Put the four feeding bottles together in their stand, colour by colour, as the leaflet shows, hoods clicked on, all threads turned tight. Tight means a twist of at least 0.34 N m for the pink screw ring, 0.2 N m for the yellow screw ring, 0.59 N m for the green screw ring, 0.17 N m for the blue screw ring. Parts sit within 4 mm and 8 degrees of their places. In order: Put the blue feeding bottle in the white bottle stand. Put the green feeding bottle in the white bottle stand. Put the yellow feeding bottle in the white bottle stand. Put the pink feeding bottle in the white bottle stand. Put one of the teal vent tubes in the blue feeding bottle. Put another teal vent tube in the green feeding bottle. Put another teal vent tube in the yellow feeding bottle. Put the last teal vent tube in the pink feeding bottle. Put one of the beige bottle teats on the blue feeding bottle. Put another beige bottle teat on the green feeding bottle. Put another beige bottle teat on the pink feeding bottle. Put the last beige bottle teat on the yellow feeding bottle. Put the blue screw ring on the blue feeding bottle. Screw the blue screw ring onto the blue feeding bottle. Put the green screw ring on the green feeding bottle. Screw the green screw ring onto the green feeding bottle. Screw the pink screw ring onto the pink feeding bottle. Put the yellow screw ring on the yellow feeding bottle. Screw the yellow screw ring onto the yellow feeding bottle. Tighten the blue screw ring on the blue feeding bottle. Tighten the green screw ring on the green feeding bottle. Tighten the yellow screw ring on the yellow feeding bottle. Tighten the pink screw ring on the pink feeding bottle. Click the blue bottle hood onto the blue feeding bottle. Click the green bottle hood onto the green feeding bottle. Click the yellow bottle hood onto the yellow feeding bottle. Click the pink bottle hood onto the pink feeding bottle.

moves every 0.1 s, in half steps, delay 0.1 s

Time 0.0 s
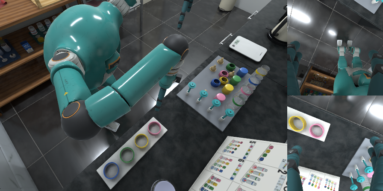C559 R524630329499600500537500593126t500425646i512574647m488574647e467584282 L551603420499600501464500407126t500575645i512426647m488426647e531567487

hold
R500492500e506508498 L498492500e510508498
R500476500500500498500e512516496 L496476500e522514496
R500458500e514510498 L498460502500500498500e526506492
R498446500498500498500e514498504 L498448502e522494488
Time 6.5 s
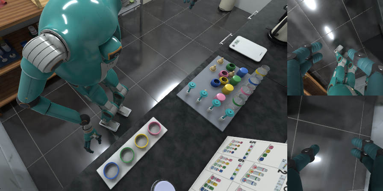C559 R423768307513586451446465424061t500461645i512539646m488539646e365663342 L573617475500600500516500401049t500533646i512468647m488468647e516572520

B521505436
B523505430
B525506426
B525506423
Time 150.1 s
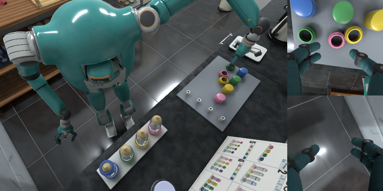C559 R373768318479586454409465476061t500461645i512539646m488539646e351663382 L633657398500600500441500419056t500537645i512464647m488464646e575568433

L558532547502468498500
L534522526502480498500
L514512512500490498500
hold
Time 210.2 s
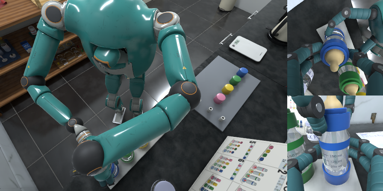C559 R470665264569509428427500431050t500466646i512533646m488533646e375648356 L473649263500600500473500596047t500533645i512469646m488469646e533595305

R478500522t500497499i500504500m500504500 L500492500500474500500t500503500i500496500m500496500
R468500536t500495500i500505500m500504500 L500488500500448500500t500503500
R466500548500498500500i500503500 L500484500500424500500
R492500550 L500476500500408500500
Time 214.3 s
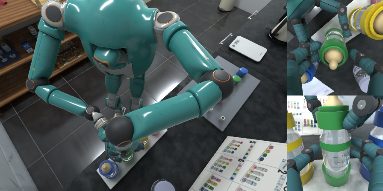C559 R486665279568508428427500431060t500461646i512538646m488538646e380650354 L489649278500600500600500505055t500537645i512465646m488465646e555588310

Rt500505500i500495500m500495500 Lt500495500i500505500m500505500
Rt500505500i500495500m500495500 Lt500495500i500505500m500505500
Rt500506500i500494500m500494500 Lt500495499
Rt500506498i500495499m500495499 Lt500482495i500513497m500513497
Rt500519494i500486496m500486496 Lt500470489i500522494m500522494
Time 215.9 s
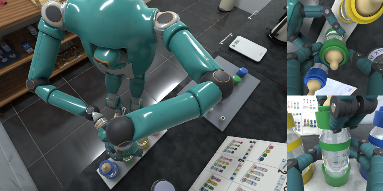C559 R486665278568508427427500431046t500468645i512532646m488532646e380650354 L489649277499600500590500456044t500530645i512469646m488470646e556589310

L498502498498616500500t500487497m500511498
L500502498500616500500t500488497i500511498
L500500500498614498500m500510498
L498502500498614498500t500489498i500510498
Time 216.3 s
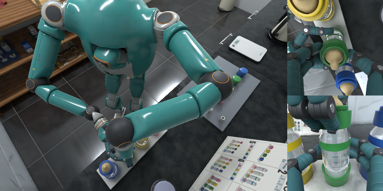C559 R486665278568508427427500431046t500468645i512532646m488532646e380650354 L489649277499600500524500403044t500531645i512469647m488469647e555590310

L498502500498616500500
L498500500498616500500
L500500500498616500500m500509498e500498500
L498502500498616500500
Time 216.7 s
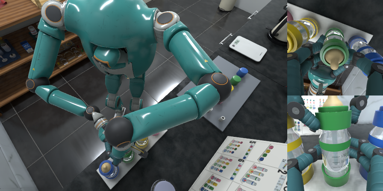C559 R486665278568508427427500431046t500468645i512532646m488532646e380650354 L488649277500600500441500419045t500531646i512469647m488469647e555591310

L498502502498616500500i500509498
L500502502498614500500t500489497
L500500502498616500500
L500500502498616500500
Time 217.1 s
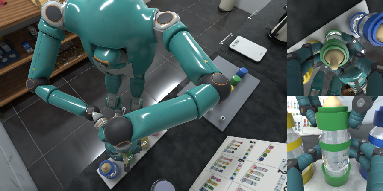C559 R486665278568508427427500431046t500468645i512532646m488532646e380650354 L488649278500600500400500493045t500531646i512469647m488469646e555591310

L500502502498616500500
L500502500498614498500
L502500500498616498500e500496500
L502500500500616500500
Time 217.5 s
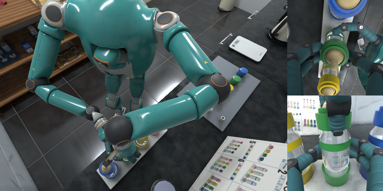C559 R486665278568508427427500431046t500468645i512532646m488532646e380650354 L488649278500600500431500572045t500531645i512470647m488470646e555593310

L502500500500614500500
L502502500498616500500
L502502500498616500500
L502500500498616500500
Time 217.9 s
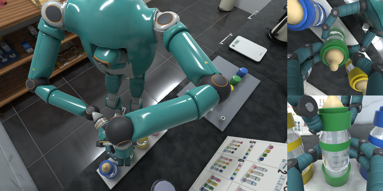C559 R486665278568508428427500431046t500468645i512532646m488532646e380650354 L489650278500600500511500599045t500531645i512470647m488470646e556593310

L502500500498612500500
L500502500500594498500
L500502500500574498500
L500500500500542500500
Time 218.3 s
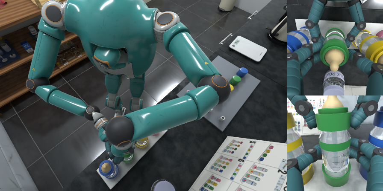C559 R486665278568508427427500431046t500468645i512532646m488532646e380650354 L489650278500600500580500559045t500531645i512469647m488470646e555594310

hold
hold
L500500500500498500500t500492499i500507499m500506499
L500500500500496500500t500497500i500502500m500502500
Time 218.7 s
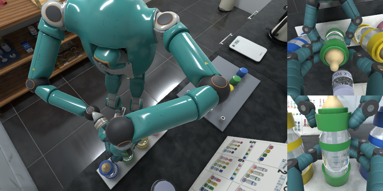C559 R486665278568508428427500431046t500468645i512532646m488532646e380650354 L489650278500600500584500555045t500531645i512469647m488470646e556594310

L500500500500494500500t500501500i500499500m500499500
L500502500500488500500t500502500i500498500m500498500
L500502500500466500500t500503500i500497500m500497500e500492500
L500500500500440500500
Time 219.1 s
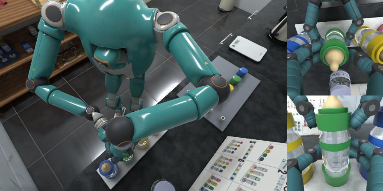C559 R486665278568508428427500431046t500468645i512532646m488532646e380650354 L489650278500600500579500562049t500533646i512467647m488467647e556594310

L500498500500414500500
L498500500502394500500
L498500500502386502500
L498500500500386502500t500501500
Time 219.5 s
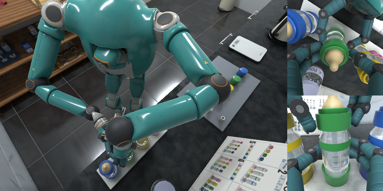C559 R486665278568508428427500431046t500468645i512532646m488532646e380650354 L489650278500600500510500599052t500535646i512466647m488466647e555593310

L498500500500386500500
L498500500502386500500
L498500500502384500500e498490500
L498500500502386500500
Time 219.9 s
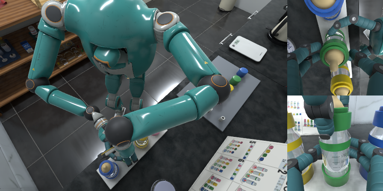C559 R486665278568508428427500431046t500468645i512532646m488532646e380650354 L488650278500600500439500579053t500536646i512466647m488466647e555593310

L500498498500404500500
L500500500500428500500
L500500500500458500500
hold
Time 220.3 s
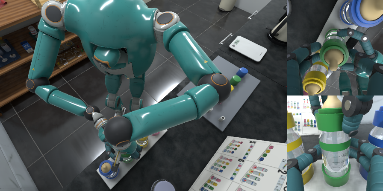C559 R486665278568508428427500431046t500468645i512532646m488532646e380650354 L488650278500600500404500526053t500536646i512466647m488466647e555592310

hold
hold
L500500498
hold
hold
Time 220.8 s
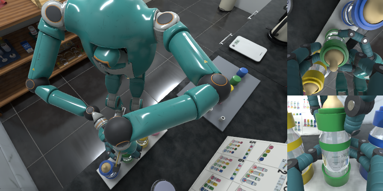C559 R486665278568508428427500431046t500468645i512532646m488532646e380650354 L488650277500600500403500524053t500536646i512466647m488466647e555592310

hold
Lt500495500i500505500m500505500
hold
Lt500495500i500505500m500505500
Lt500499500i500501500m500501500
Lt500487497i500509498m500510498
Lt500474492i500519495m500519495
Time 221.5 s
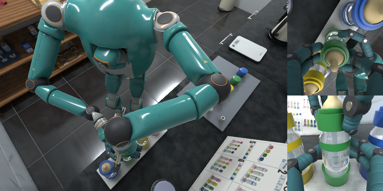C559 R486665278568508428427500431046t500468645i512532646m488532646e380650354 L488650277500600500403500524047t500533646i512469647m488468647e555592310

Lt500466485i500526491m500527491
Lt500467486
L500500500500512500500t500467486i500527491m500528491
L500500500500536500500
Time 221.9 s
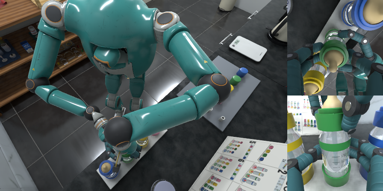C559 R486665279568508428427500431046t500468645i512532646m488532646e380650354 L488650277500600500403500525043t500529645i512470646m488469647e555592310

L500500500500560500500
L502500502500580500500
L502500502498582500500
L502500500498570500500
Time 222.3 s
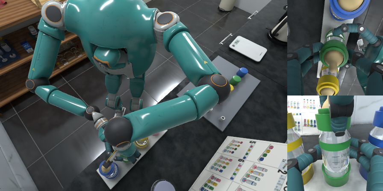C559 R486665278568508428427500431046t500468645i512531646m488532646e380650354 L488650278500600500426500568043t500529645i512470646m488469647e555592310

L502500500500556500500
L502500500500546500500
L500500500500534500500
L500500500500524500500
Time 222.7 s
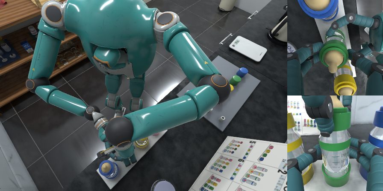C559 R486665278568508427427500431046t500468645i512531646m488532646e380650354 L488650278499600500459500591043t500529645i512470646m488469647e555593310

L500500500500516500500
hold
hold
L502500500498512500500
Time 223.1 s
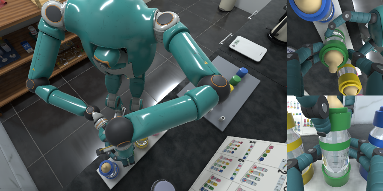C559 R486665278568508427427500432046t500468645i512531646m488531646e380650354 L488650278499600500468500595043t500529645i512470646m488469647e555593310

L502500500498524500500
L502500498500528498500
L500500498500526498500
L500500500500518500500
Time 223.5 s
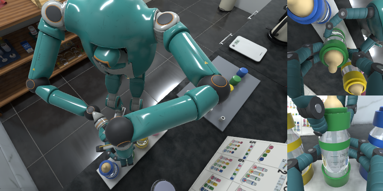C559 R486665278568508427427500432046t500468645i512531646m488531646e380650354 L489650278500600500483500598043t500529645i512470646m488469647e555593310

L500500500
hold
hold
L500500500498510500500
L500500500498514500500
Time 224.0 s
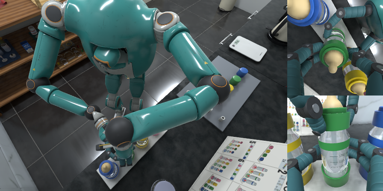C559 R486665278567508426426500433046t500467645i512530646m488530645e380650354 L488650278500600500487500599043t500529645i512470646m488469647e555593310

hold
hold
Rt500527491i500481495m500482496 Lt500475491i500521494m500522494
R498500502t500510498i500493499m500494499 L500498498t500491498i500507499m500508499
R498500504t500499500i500501500m500501500 L500496498t500501500i500499500m500499500
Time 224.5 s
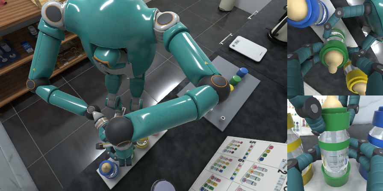C559 R486665278567508426426500433046t500467646i512530646m488530645e380650354 L488650278500600500491500600043t500530645i512470646m488469647e555593310

R496500506t500498500i500502500m500502500 L500496500500502500500t500502500i500498500m500498500
R488500512t500497500i500503500m500503500 L500494500500490500500t500502500i500497500m500497500
R478500522t500496500i500503500m500503500 L500492500500474500500t500503500i500496500m500496500
R466500536t500496500i500505501m500505501 L500488500500448500500t500504500i500496500m500496500e500486500
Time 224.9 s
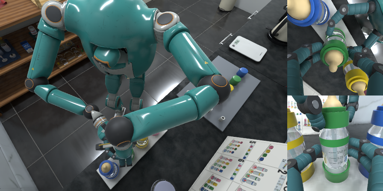C559 R484665281568508427427500431053t500464646i512534646m488533645e378650355 L489649277500600500485500599049t500533645i512468647m488466647e555593310

R466500548 L500482500500422500500m500498500e500482500
R494500552 L500476502502406500500e500484502
R528498552 L500470502502396500500e498482502
R554498556500500500500m500501500 L500464500502392500500e498478502
